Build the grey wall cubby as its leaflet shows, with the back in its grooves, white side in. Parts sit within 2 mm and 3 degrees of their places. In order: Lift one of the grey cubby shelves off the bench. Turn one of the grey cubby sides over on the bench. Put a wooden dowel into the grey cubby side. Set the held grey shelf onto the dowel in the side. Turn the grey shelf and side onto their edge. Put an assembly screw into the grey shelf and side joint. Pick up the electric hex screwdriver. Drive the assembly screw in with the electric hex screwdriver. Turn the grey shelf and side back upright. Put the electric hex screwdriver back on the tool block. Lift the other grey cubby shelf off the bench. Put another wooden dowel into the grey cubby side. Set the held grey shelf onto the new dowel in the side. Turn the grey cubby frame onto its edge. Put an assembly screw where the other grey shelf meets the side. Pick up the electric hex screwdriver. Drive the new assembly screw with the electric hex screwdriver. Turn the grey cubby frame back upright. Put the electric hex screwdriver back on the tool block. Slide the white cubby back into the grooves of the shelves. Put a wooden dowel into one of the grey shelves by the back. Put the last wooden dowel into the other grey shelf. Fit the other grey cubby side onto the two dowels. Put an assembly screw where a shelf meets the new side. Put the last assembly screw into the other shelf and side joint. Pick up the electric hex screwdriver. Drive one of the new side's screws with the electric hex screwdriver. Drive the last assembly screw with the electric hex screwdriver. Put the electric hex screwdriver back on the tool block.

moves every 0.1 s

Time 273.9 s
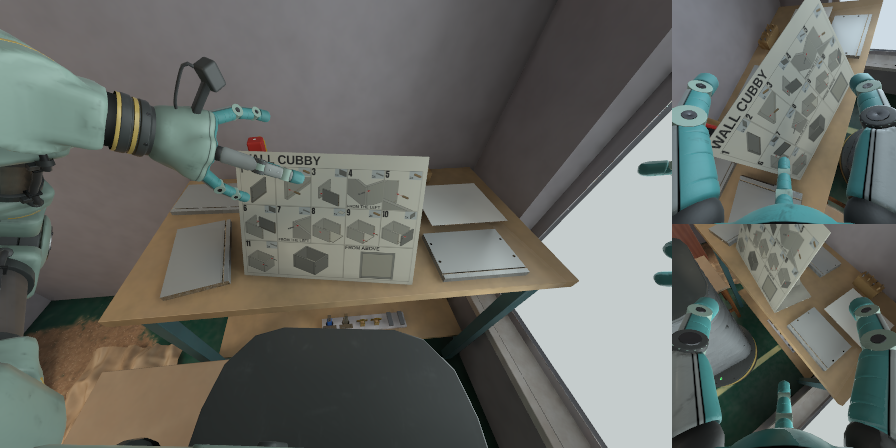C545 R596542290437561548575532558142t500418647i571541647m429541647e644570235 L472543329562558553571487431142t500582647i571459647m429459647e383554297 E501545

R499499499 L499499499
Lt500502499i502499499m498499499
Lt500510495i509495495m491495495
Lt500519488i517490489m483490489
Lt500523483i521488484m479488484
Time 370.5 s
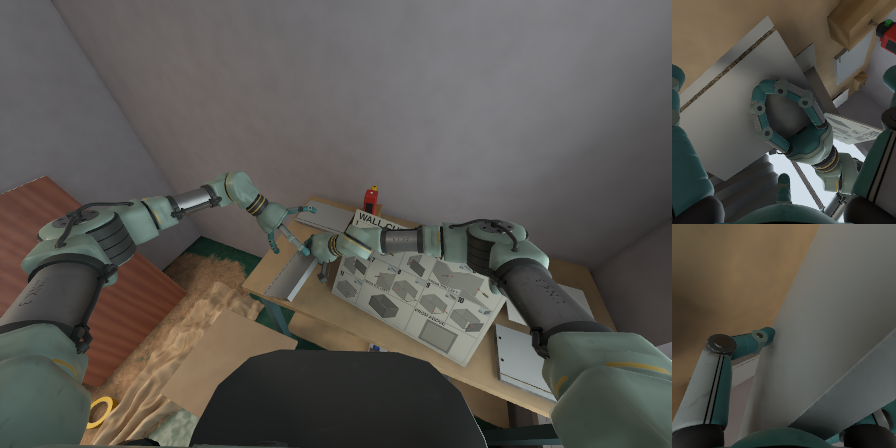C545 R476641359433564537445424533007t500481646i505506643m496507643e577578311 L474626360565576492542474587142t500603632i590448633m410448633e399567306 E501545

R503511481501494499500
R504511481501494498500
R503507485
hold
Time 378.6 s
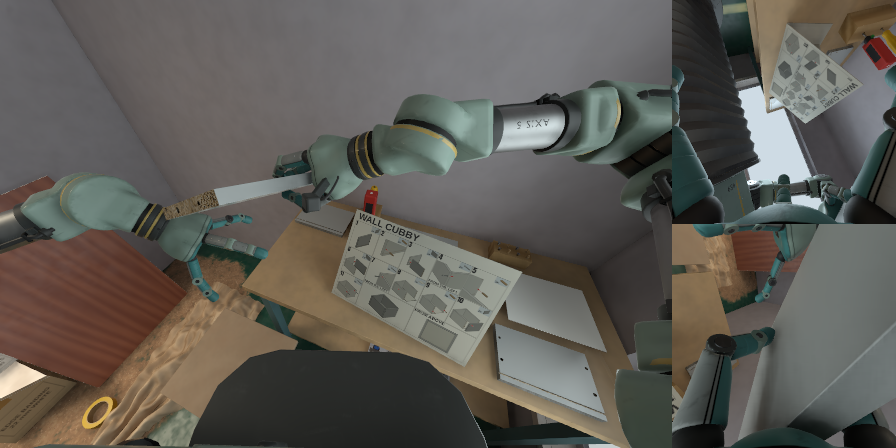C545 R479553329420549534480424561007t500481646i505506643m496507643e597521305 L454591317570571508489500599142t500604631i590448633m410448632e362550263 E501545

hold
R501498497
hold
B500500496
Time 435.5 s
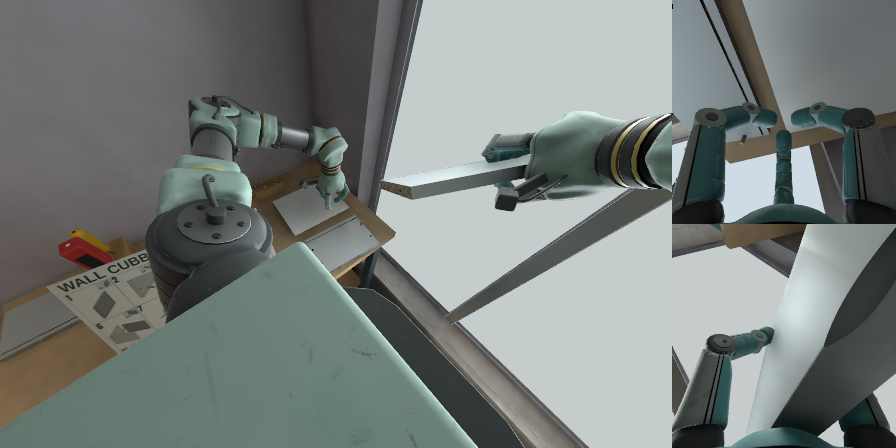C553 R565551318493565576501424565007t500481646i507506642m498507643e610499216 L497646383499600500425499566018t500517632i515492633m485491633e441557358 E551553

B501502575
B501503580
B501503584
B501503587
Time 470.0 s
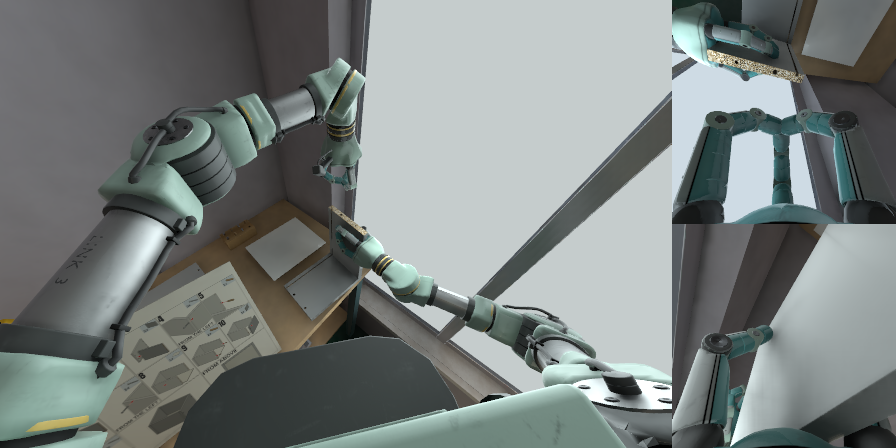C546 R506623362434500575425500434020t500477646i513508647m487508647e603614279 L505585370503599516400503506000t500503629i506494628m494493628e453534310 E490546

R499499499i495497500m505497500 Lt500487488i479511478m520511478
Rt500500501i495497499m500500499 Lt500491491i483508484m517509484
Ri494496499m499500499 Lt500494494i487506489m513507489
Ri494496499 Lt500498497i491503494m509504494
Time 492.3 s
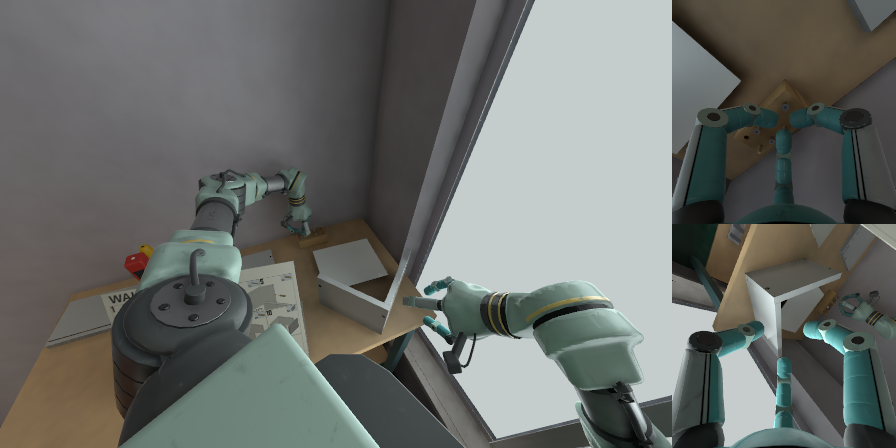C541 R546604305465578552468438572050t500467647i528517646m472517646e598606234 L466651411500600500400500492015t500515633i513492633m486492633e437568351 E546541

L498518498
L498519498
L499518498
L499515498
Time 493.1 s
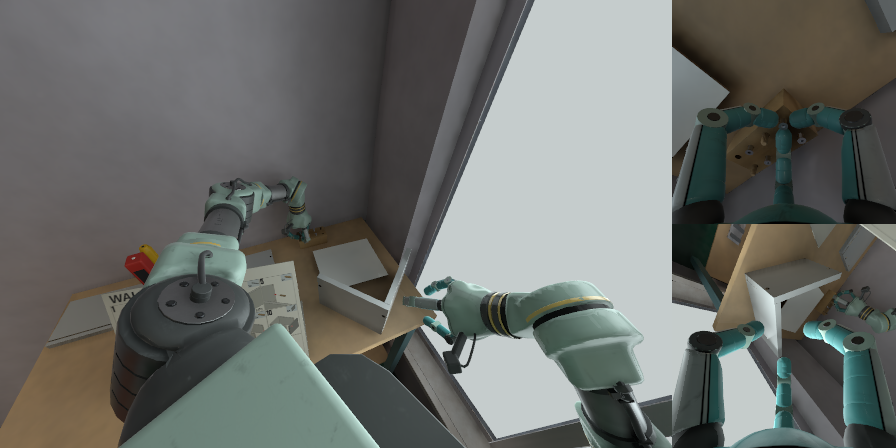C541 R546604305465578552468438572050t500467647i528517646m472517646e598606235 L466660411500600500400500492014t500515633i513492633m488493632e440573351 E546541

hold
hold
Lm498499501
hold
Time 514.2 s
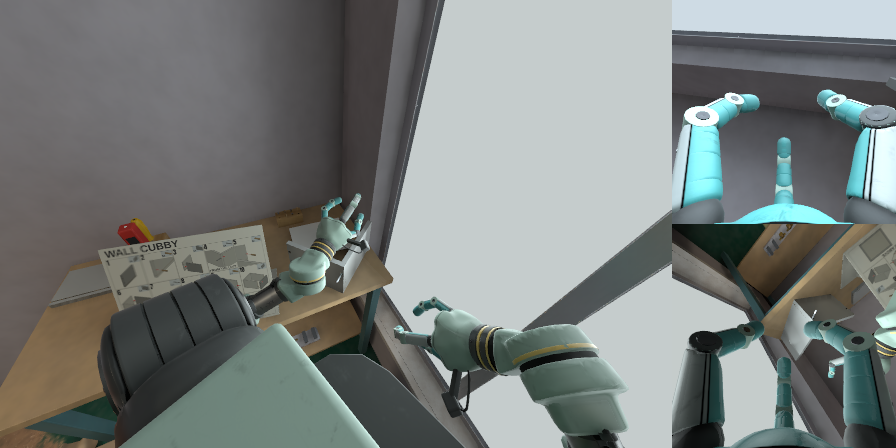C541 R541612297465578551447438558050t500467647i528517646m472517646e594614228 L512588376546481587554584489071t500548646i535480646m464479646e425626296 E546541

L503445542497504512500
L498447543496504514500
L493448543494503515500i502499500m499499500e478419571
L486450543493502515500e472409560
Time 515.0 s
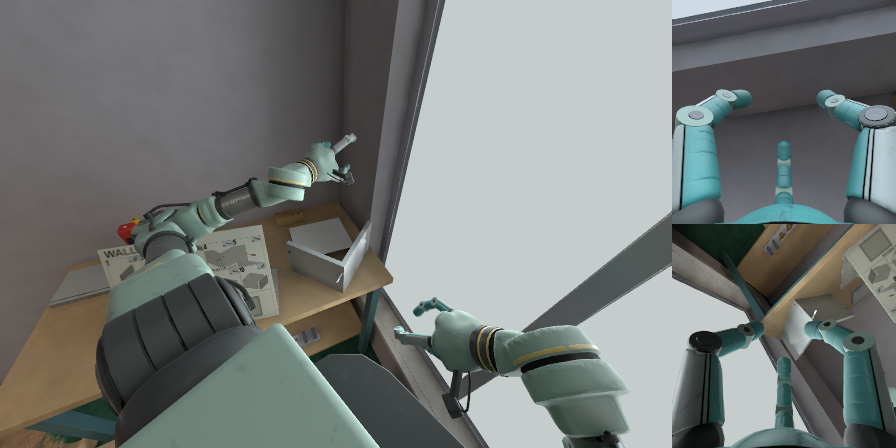C541 R542612297465578551447438558050t500467647i528517646m472517646e594614227 L504560402551508586527593476080t500548647i541476647m459476647e410579332 E546541

L457460521489497513500
L452464512489496511500
L447468504489496510500
L443474494490496509500
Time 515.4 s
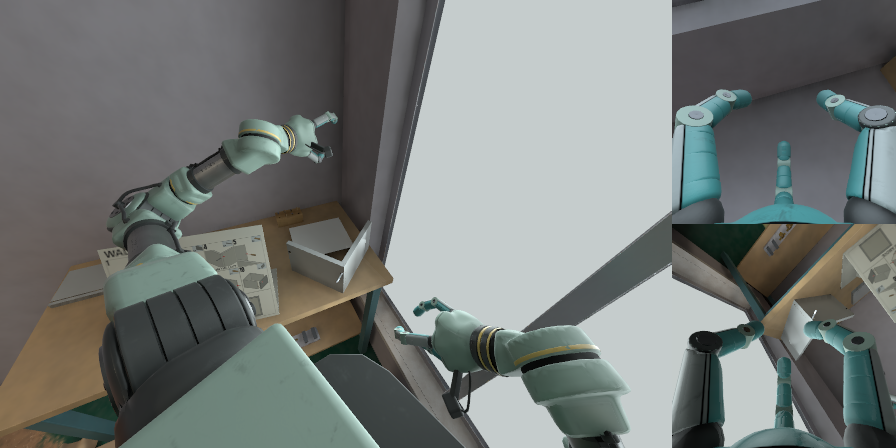C541 R542612297465578551447438558050t500467647i528517646m472517646e594614227 L489550406546523586517593466080t500548647i541476647m459476647e405569331 E546541

L443481486490497509500
L451487482492497507500
L463492482493498505500
L478496487
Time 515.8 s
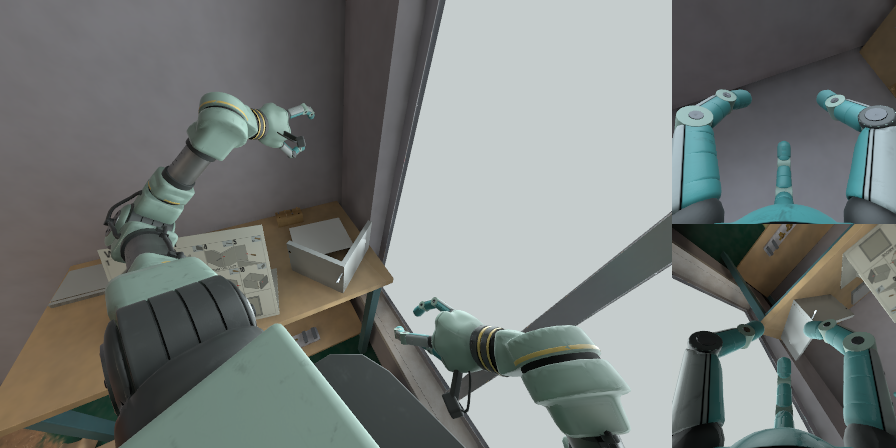C541 R542612297465578551447438558050t500467647i528517646m472517646e594614227 L476547403542532585512591460080t500548647i541476647m459476647e403573328 E546541

L489498492
hold
hold
hold
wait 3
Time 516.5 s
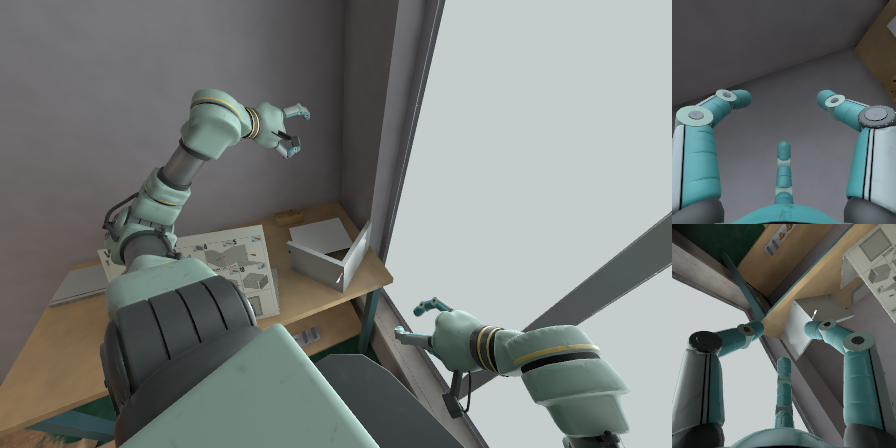C541 R542612297465578551447438558050t500467647i528517646m472517646e594614227 L473547401541535584511590458080t500548647i541476647m459476647e403573327 E546541

L500497497
hold
hold
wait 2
B499502503
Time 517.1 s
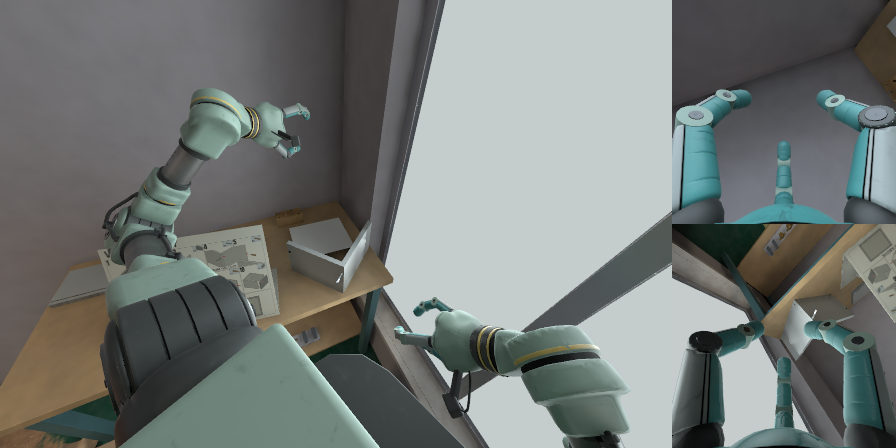C541 R542612297465578551447438558050t500467647i528517646m472517646e594614227 L473547401541535584511590458080t500548647i541476647m459476647e403573327 E546541

B497509514
B493520529
L496500500500500500500 B488531545
B484540559
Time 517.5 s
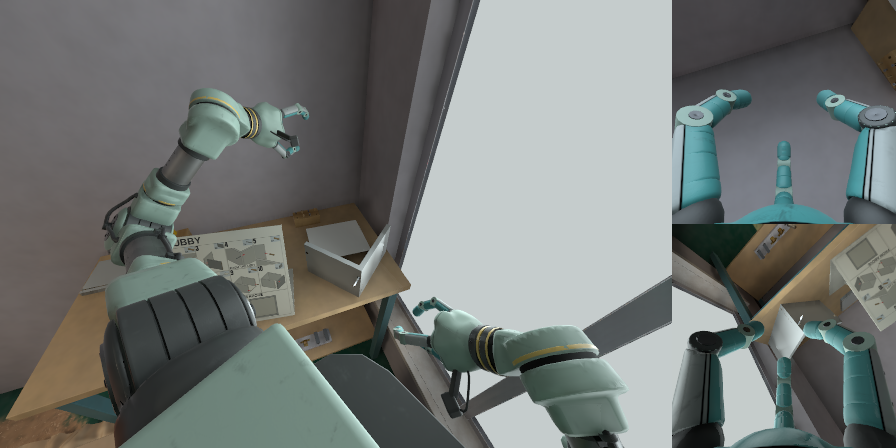C541 R540612297464578552447438558050t500467647i528517646m472517646e591614229 L472546401541535585510590458080t500548647i541476647m459476647e400574328 E546541

B481547570
B479551576
L499498498 B478553578
B479552578
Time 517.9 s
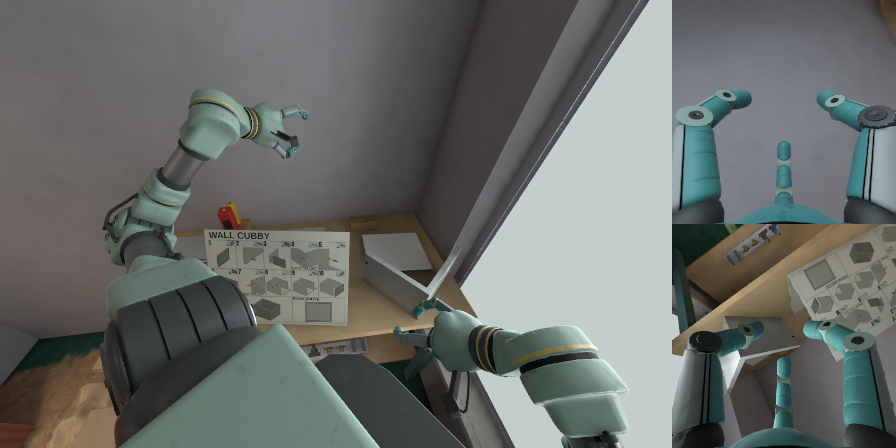C541 R541612296465579551447438558050t500467647i528517646m472517646e597614223 L472547401541535584511590457080t500548647i541476647m459476647e408574327 E546541

B480549574
B482543565
B486536553
B490527539
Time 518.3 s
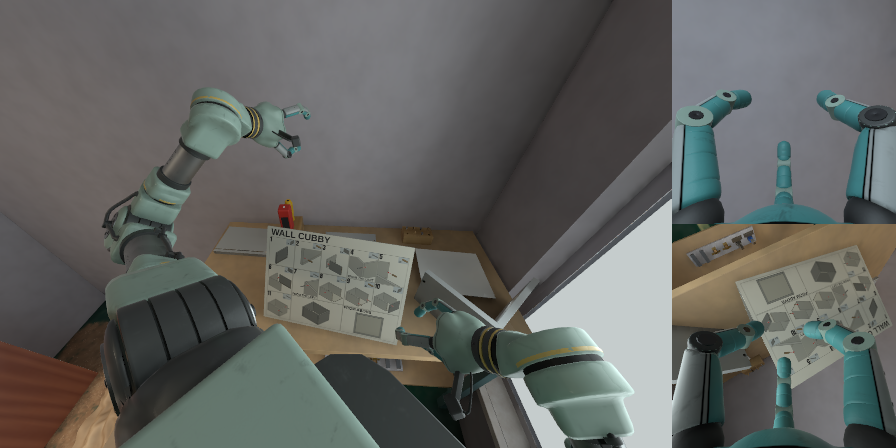C541 R543612296465579551447438558050t500467647i528517646m472517646e598614224 L474547400541535584511590458080t500548647i541476647m459476647e407573327 E546541

B494516524
hold
hold
hold
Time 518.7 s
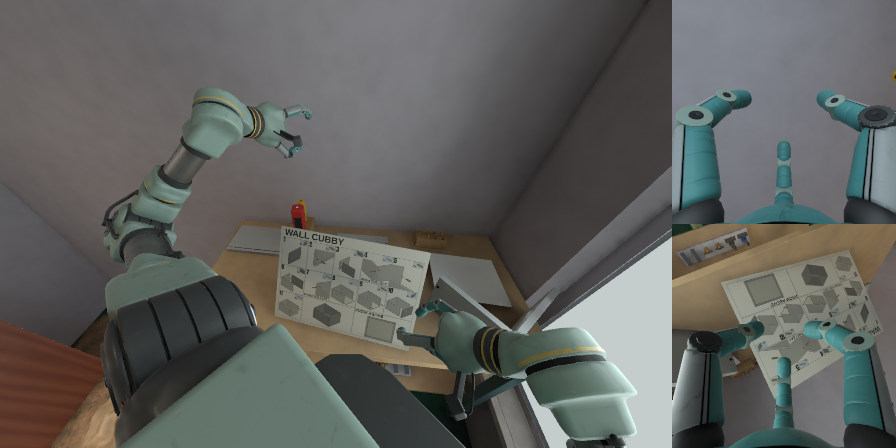C541 R543612296465578551447438558050t500467647i528517646m472517646e596614226 L474547400541535584510590458080t500548647i541476647m459476647e404572327 E546541

hold
hold
hold
hold
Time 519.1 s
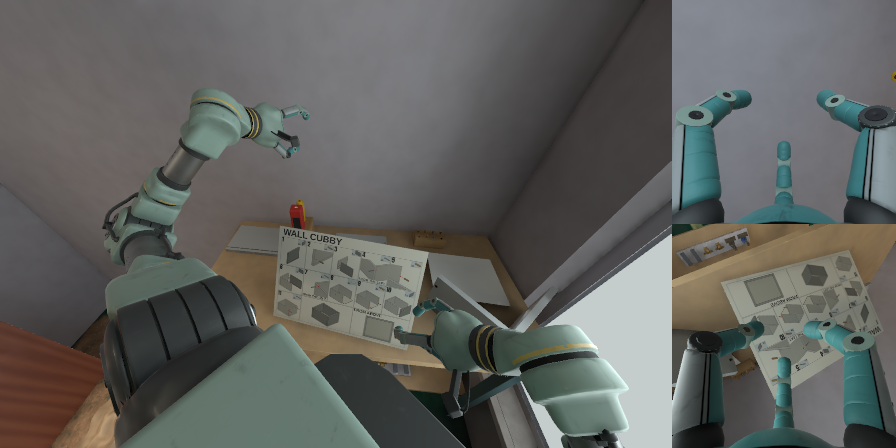C541 R541612297465578551447438558050t500467647i528517646m472517646e594614227 L472547401541535584511590458080t500548647i541476647m459476647e403573327 E546541

hold
hold
hold
hold
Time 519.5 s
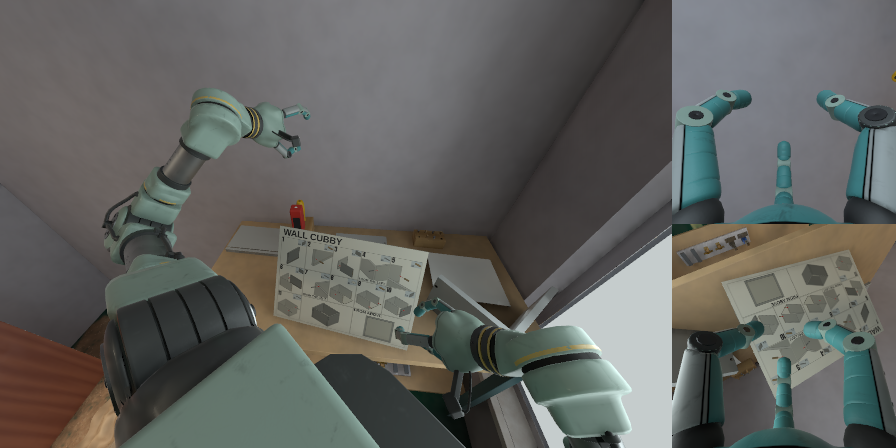C541 R542612297465578551447438558050t500467647i528517646m472517646e594614227 L473547401541535584510590458080t500548647i541476647m459476647e402573328 E546541

hold
hold
L496503502498500501500
L491509505495500502500
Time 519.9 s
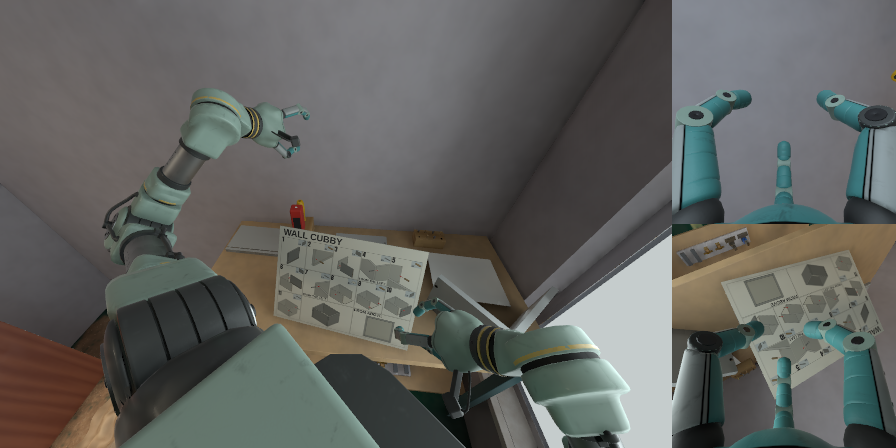C541 R542612297465578551447438558050t500467647i528517646m472517646e594614227 L472547401541536584510590457080t500548647i541476647m459476647e403573327 E546541

L482520511490500503500
L472531516486500503500
L463542517482499500500
L457549515480498497500
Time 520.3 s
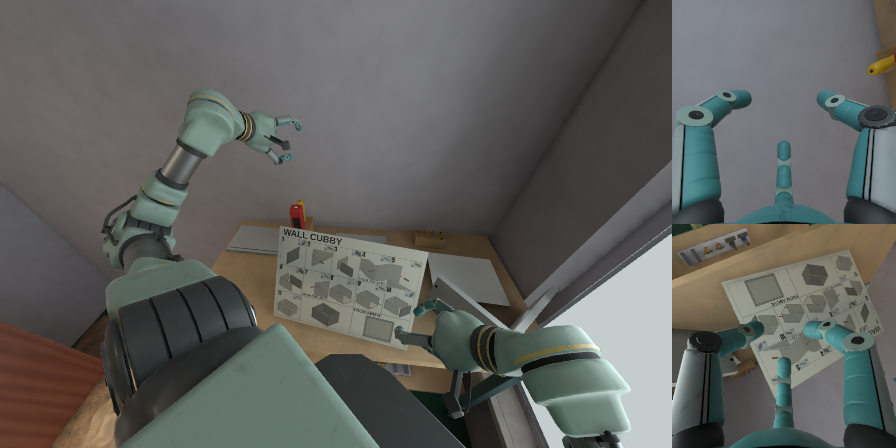C541 R542612297465578551447438558050t500467647i528517646m472517646e594614227 L464557406540548578508583445080t500548647i541476647m459476647e402575326 E546541

L455553510479498492500
L455555505480498489500
L457556501480499486500
L459557497481499485500
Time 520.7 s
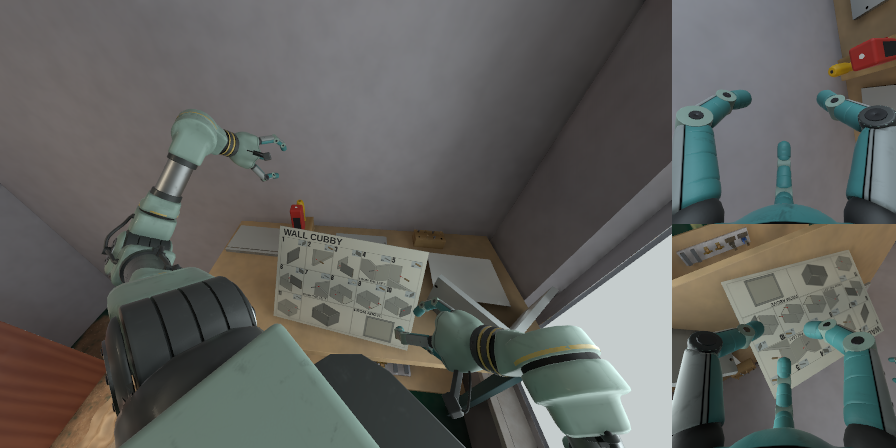C541 R542612297465578551447438558050t500467647i528517646m472517646e594614227 L453572408543558569516570430080t500548647i541476647m459476647e401583321 E546541

L462558493482500483500
L466560490482500481500
L471561488483501480500
L476561486484502478500
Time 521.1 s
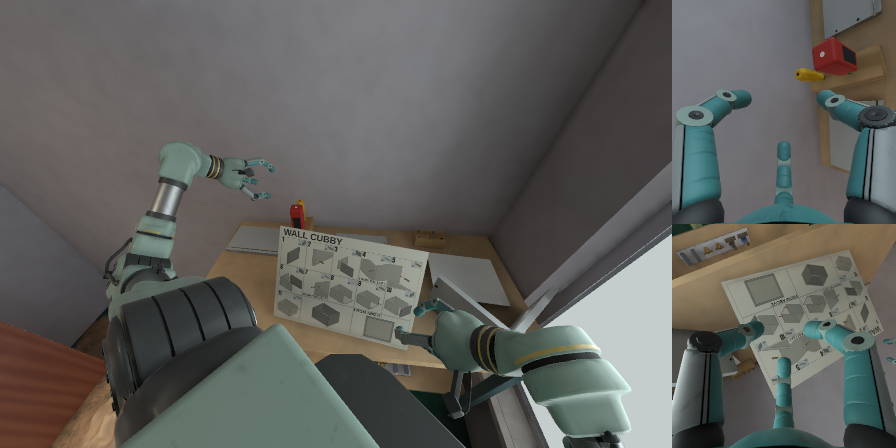C541 R542612297465578551447438558050t500467647i528517646m472517646e595614227 L442591406555561557528551419080t500548647i541476647m459476647e401592314 E546541

L483561484485504477500e510530484
L490561483486505476500e514531487
L499560484488506475500
L506557487489506473500
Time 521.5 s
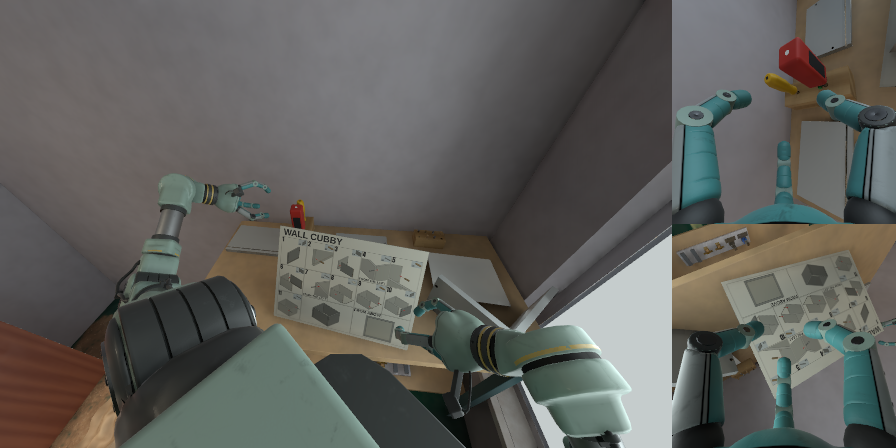C541 R542612297465578551447438558050t500467647i528517646m472517646e595614227 L439612401574552544534528410080t500548647i541476647m459476647e404601309 E546541

L514553491491506472500
L521547496492505471500
L525539502494504471500
L527531506495503472500
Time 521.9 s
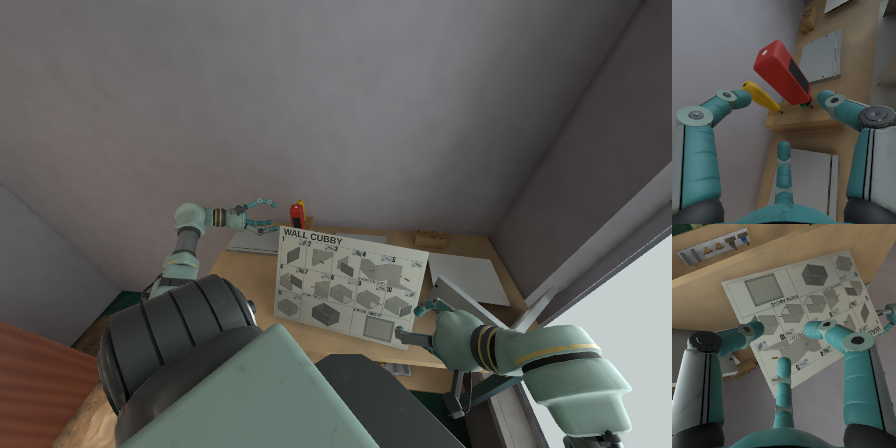C541 R542612297465578551447438558050t500467647i528517646m472517646e595614227 L444624400587534536535511407080t500548647i541476647m459476647e412608311 E546541

L523522508497502476500
L518514508498501482500
L511507505
L505502502499500495500
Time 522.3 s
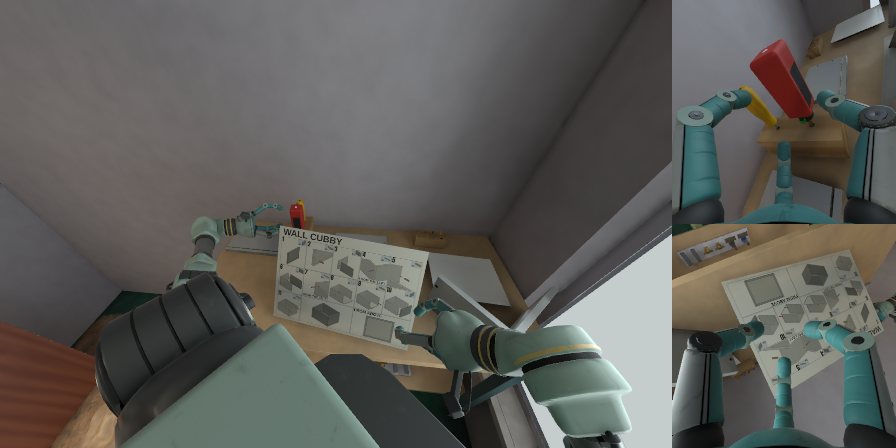C541 R542612297465578551447438558050t500467647i528517646m472517646e595614227 L450630403593514534534501406080t500548647i541476647m459476647e420610317 E546541

hold
hold
hold
hold
L505498500
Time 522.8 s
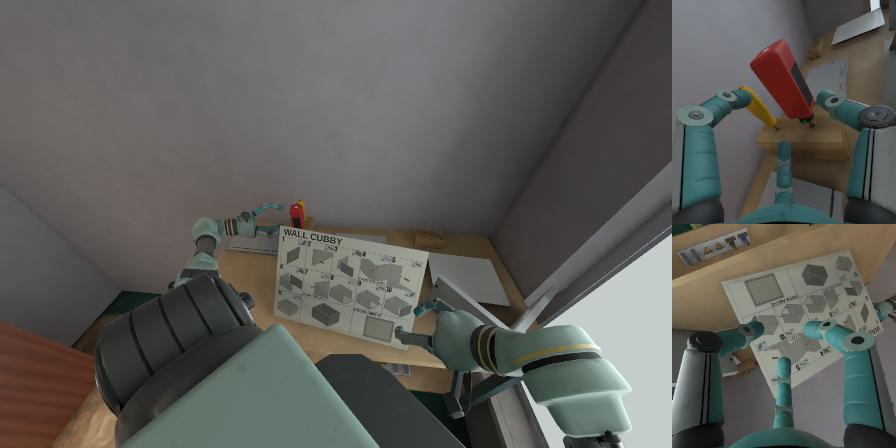C541 R542612297465578551447438558050t500467647i528517646m472517646e595614227 L450630403593513534534500406080t500548647i541476647m459476647e421610318 E546541

L511498502
L519499504
L525500506501501500500
L529501508
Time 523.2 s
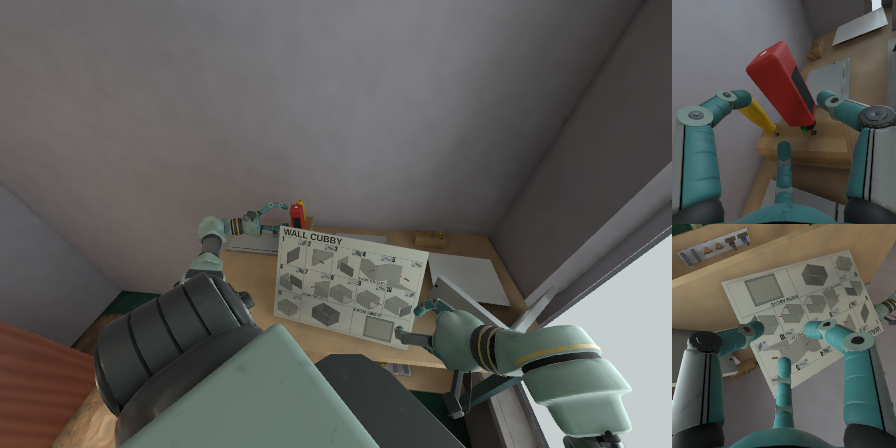C541 R542612297465578551447438558050t500467647i528517646m472517646e595614227 L455631404593513534534500406080t500548647i541476647m459476647e423611318 E546541

L530502509
L527501508
L522501506
hold
